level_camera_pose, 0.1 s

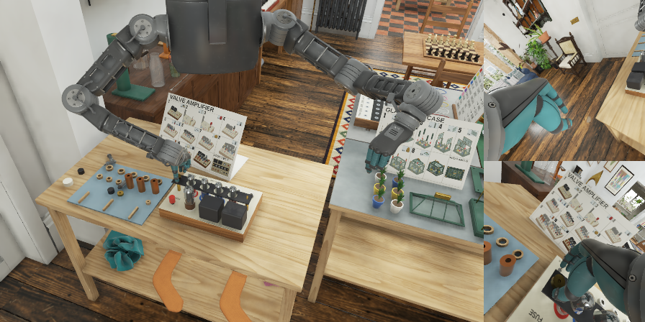R -223 982 1105, -1 100 0, 21 0 98, 46, tips 16 14 125, 23 75 126, 6 74 126, -10 41 66. L 387 647 774, -5 100 -3, 77 5 64, 4, tips 15 -33 124, 16 -61 125, 7 -43 74, -10 -40 66. Base. Camera 1936, 2 63 77, 100 -3 0
R444746526499600500521500598046t500500500i500500500m500500500r500500500 L597662443495600497577505564004t500500500i500500500m500500500r500500500 B500500500

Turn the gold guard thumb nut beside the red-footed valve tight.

R443746527499600500522500598029t501507499m500501500 L597662443495600497577505564005i499501500
